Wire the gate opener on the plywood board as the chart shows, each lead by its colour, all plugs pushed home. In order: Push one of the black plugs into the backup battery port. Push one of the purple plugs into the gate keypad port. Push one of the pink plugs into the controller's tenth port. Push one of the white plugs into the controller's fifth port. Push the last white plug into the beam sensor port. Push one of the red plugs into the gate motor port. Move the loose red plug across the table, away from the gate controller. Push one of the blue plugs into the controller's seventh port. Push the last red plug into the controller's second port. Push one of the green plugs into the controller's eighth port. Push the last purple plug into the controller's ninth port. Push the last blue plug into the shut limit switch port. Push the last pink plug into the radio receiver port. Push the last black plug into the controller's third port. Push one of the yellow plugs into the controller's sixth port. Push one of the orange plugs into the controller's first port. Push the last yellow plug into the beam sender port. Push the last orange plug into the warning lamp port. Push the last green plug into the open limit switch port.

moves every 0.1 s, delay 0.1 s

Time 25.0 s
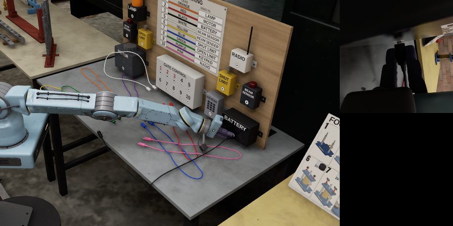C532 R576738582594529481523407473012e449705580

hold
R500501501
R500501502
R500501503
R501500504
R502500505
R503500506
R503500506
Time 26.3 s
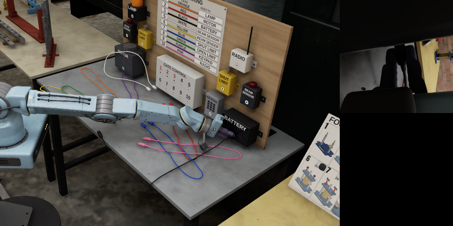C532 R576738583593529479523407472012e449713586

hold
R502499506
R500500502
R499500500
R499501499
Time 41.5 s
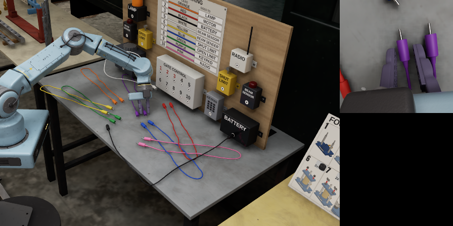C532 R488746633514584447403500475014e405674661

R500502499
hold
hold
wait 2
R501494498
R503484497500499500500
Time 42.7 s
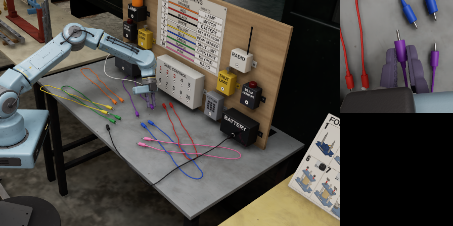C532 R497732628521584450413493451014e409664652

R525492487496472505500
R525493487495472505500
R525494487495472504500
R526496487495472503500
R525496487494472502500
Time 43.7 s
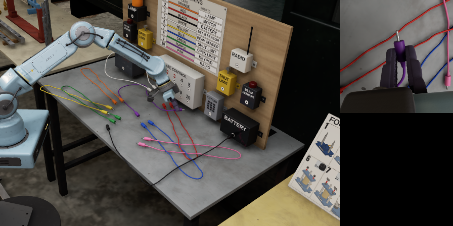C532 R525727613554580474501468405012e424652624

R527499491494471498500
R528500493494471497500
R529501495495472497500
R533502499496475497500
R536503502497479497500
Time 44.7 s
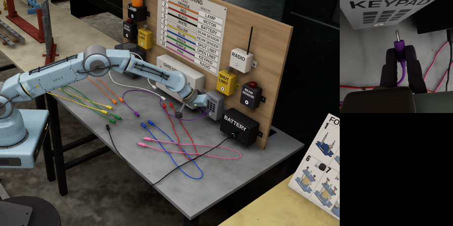C532 R551727611567574504556453432012e440665597

hold
hold
R499504501499501502500
R499509504497502504500
R499514507495504506500
R499515508493506507500
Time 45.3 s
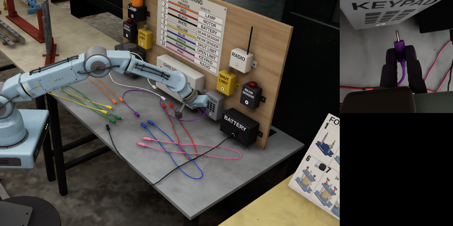C532 R551730612564577501557453432012e441670600

R499513508495504505500
R500509507498502502500
R501504503499501501500
R501502503
R501500502
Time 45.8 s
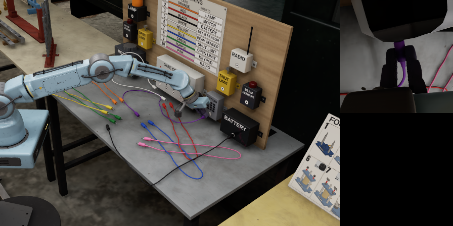C532 R551735616558581493556453432012e443678605

R502500501
R502500502
R502500502
R503500502
R504501502
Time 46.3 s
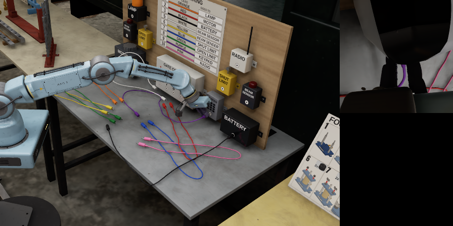C532 R552735617558581493556453432012e443680605

hold
hold
hold
hold
Re499503505
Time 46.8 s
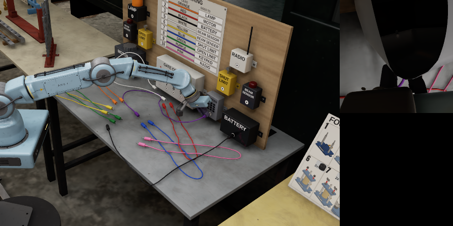C532 R552735617558581493557453432012e444681605

hold
Re499504507
Re499505509
hold
Re499505507
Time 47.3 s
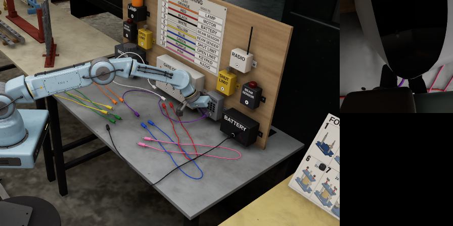C532 R552735617558581493557453432012e443682609

hold
Re499506507
R501500499e499507508
Re499506507
Re499506506
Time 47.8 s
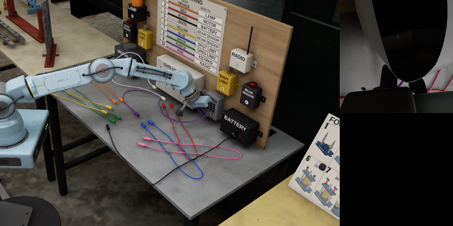C532 R552735617558581493557453432012e442684613

hold
Re499506506
hold
Re499507506
Re499509507
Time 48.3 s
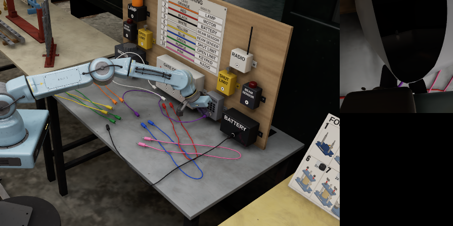C532 R552735617558581493557453432012e442687616

hold
Re500508504
Re499510505
Re499508504
Re500509503
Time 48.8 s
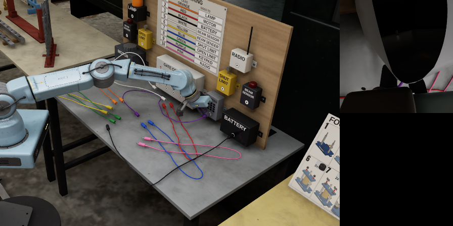C532 R552735617558581493557453432012e441691619

R501499499e499511503
Re500510502
Re501509501
Re500508501
Re500508501
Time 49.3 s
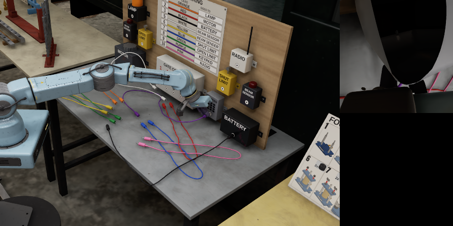C532 R552735617558581493557454432012e441696620

Re499510501
R502499499500500499500
R504499501e504506493
R505499502
R507499504
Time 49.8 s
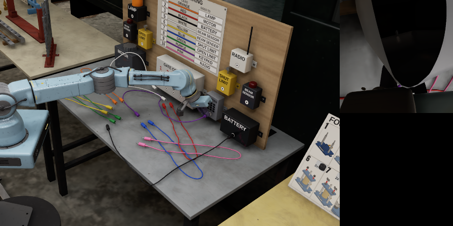C532 R553735618558581493557454433012e442700618

R508499505
R508499505
R507499504501500498500e510497466
R507498503e502500491
R504499500e492502525
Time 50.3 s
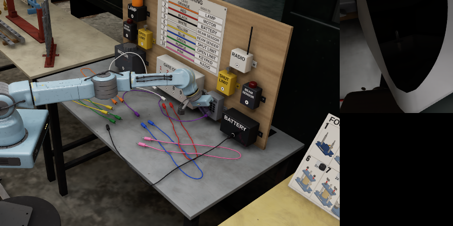C532 R554735619556582492557455432012e446699608

R502499499
hold
R502499500
hold
R500500500500500500500
hold
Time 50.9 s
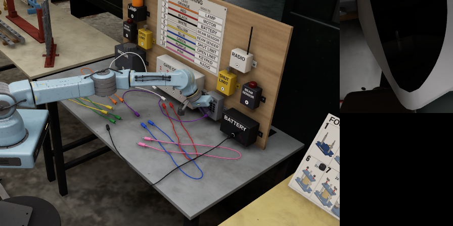C532 R554735619558581493557454432012e443699616

hold
hold
R500500500500500500512
hold
hold
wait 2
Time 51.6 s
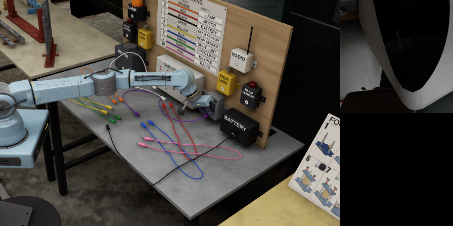C532 R554736619558581493557454432024e443700616

R500500500
R500499502500500499500
R496495502
R489490499
R482487494501497501500
R478488489501493502500
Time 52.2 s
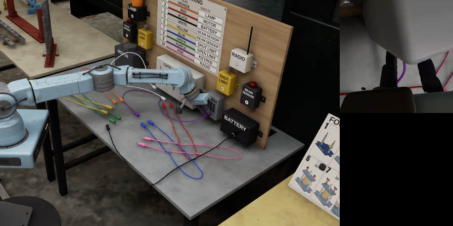C532 R549732618558581495558454433024e438696627

R476488486501490502500
R476491486502485503500
R478495485503478505500e498462492
R479497484503473507500e502456477
R478497484502471508500
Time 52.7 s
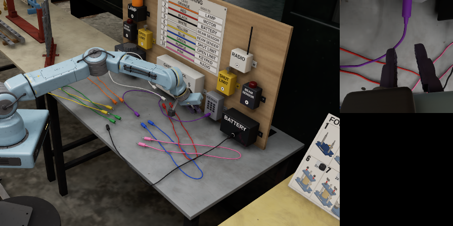C532 R537728610550585517581461455024e434678628

R477497484501469508500
R477497482501469508500
R477496481500469508500
R477497480499469508500
R478498481498471507500
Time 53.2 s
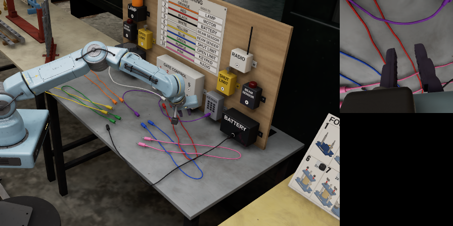C532 R523726601520590539596475509024e438668611

R483498484498478506500
R488499488498484505500e504497479
R489500489498485504500e502492477
R488500489498485504500e501487471
R489500489498485503500e500486467
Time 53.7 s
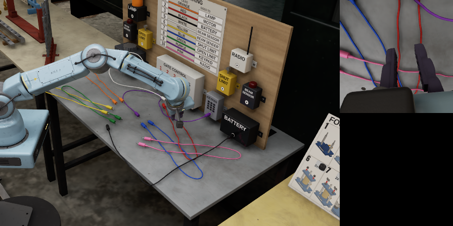C532 R515726595499592539589484542024e439663597

R489499489498485503500e499488465
R488499490497485503500e499491466
R488499490497485503500e499494468
R489499490497485502500e499496469
R489500490498485502500e499499470
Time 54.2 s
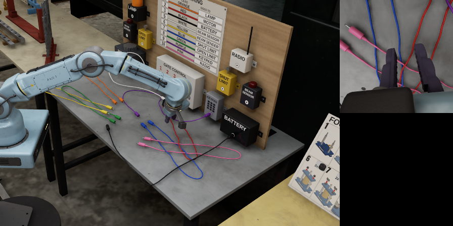C532 R509726589484594531574490566024e438659579

R489501490498486503500e500503471
R489501490497486502500e500504470
R488502489497486502500e498504470
R486503488497486502500e497505469
R484504488497485502500e496506467
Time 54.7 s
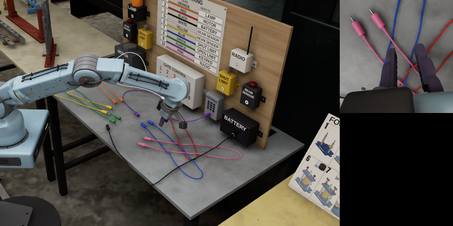C532 R502727583473594521554497584024e437660562

R485505489497487501500e496508469
R487508491498493500500
R490509495499497500500
R495505499500499500500
hold
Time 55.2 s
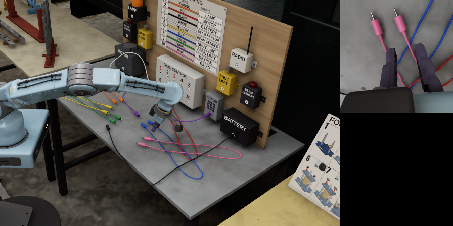C532 R496730579470595514543500591024e435661552

hold
R497506501501499502500
R495514502501497503500
R493520503502496505500e506519493
R490523505503494507500e509536482
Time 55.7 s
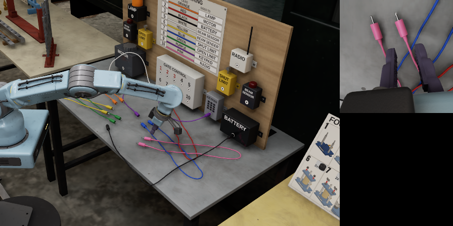C532 R494735580466593515539500592024e436666551

R490524503503495507500e507538480
R492522503e504525487
R493517503500499501500
R495511502
R497506501
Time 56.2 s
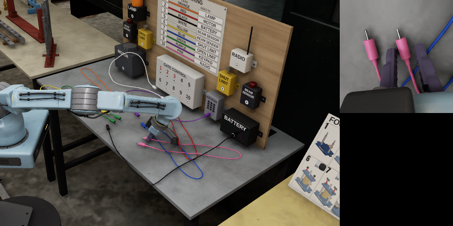C532 R490746581459590515534500594024e438678545

hold
R499503500500500501500
R499503500500500501490
R499503500500500500490
R499503500500500500490
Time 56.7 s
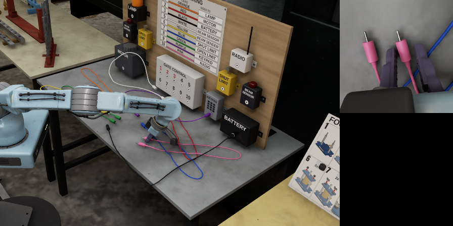C532 R490746581459590516535499594015e438678544

R499503500500500501485
hold
hold
hold
hold
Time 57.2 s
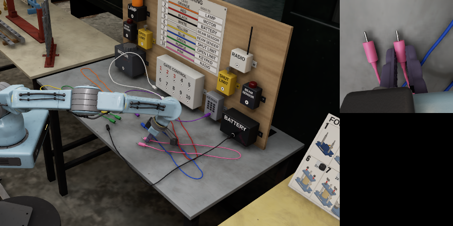C532 R490746581459590516535500594012e438678545

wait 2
R502495500
R506486501500501500500
R512474507500508500500
R517468514499515500500
R517474518499522500500
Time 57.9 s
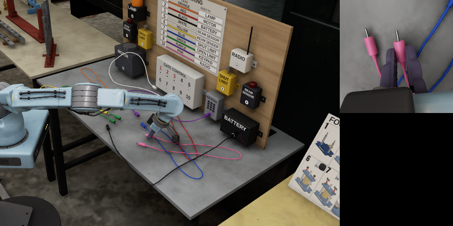C532 R494738583460590519542500591012e439674549

R515483519500527500500e500500500
R514488520500529500500e499502496
R514491521500529500500
R513493522500529499500
R513494522500529499500
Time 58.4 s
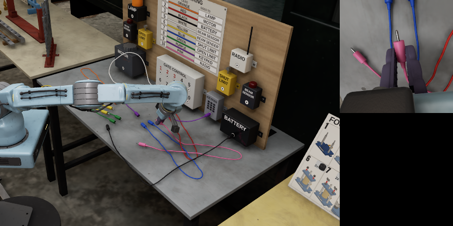C532 R502730594474590536582501558012e439674549

R513495522500529500500
R514496523500529500500
R514497523500529499500
R513498522499529499500
R513498521499529500500e499493506
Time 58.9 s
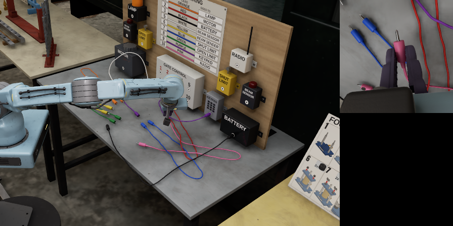C532 R510727607497590544600500506012e438670551

R514498522500529500500
R514499521500529500500
R515499520500530500500
R515499519499530500500
R516500520499529500500
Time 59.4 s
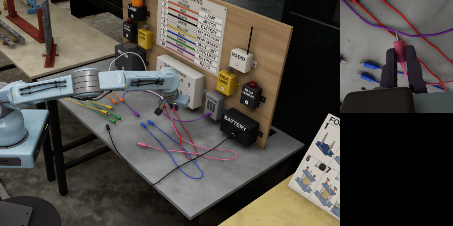C532 R518726618521590539588501452012e438665560

R519501522500526499500
R521503523500522499500
R518503519499513500500
R513503513
R507503506500501500500
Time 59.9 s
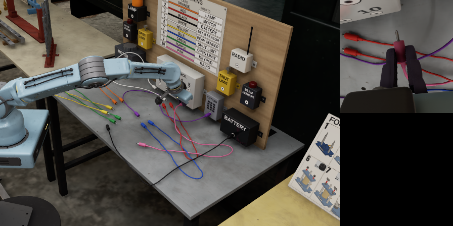C532 R528727629533590528564500423012e442666576

hold
hold
hold
R498502503
R496505507
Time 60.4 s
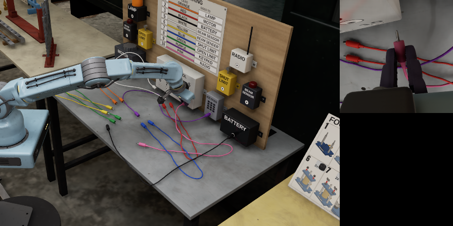C532 R529728630534590528564500423012e442667577

R495508511501500499500
R495509512502500498500e501502499
R496508511e501503500
R498506508e501503503
R500503507e502504505
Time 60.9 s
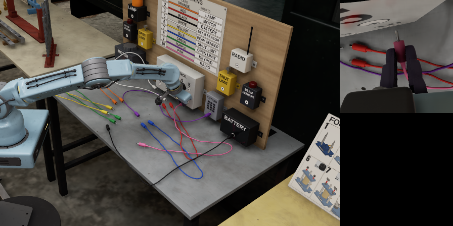C532 R527732636535589530564500423012e442668578

R504501505
R506501505
R506500505
R507500506
R508500507
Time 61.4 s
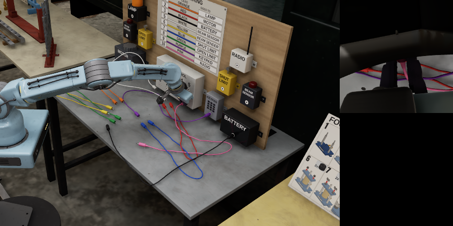C532 R529733639535589530564501423012e444671582

R508500507
R508500507
R504500502
R501500500
R500500500
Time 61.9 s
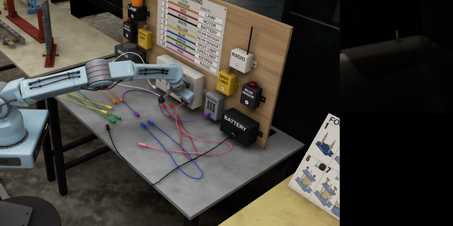C532 R530733639535589530564501423012e444672583

R500500500
hold
hold
R500500500500500500512
hold
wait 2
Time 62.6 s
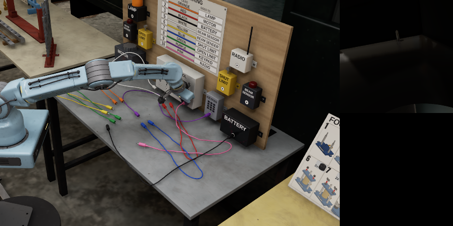C532 R530733639535589530564500423024e444672583

R500499500
R498498502
R496495501
R493491497
R485486496
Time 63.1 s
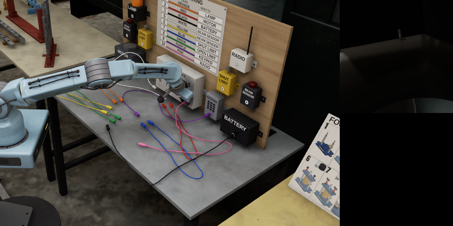C532 R529731640535589530564500423024e443669581

R474481501
R466483513499500501500
R463490526498500502500
R463498535497500503476
R462501539497500503500e491486523
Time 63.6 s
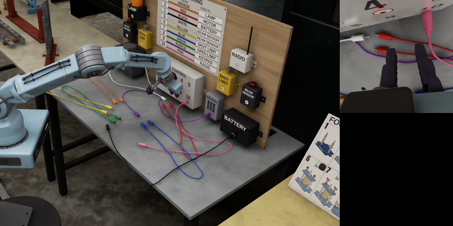C532 R513724647534590528564500423024e436654584

R465503538498500503500
R470508535498500502500
R479512529
R490514518499499501500
R498510507
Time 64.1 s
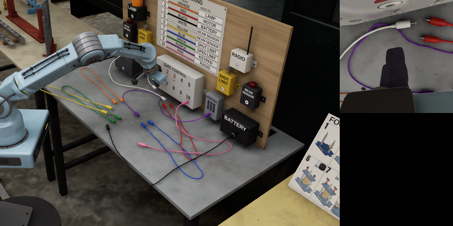C532 R498728666531592525564500423000e434652595

R500505502
hold
hold
hold
R502505505502500498500
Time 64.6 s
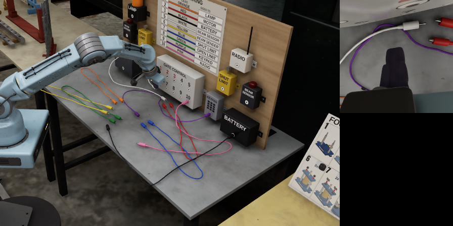C532 R498730667530592525564500423000e434653596

R504512510504500496500
R506521516506500493500
R508525520508501491500
R509524519506500493500
R508522515503500496500
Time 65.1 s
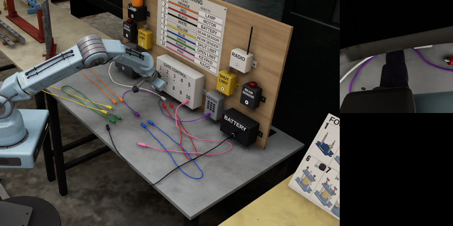C532 R501740675540585534564500423000e436659602

R507516509
R504509504
R498504498
R493504494
R487504489498500503500
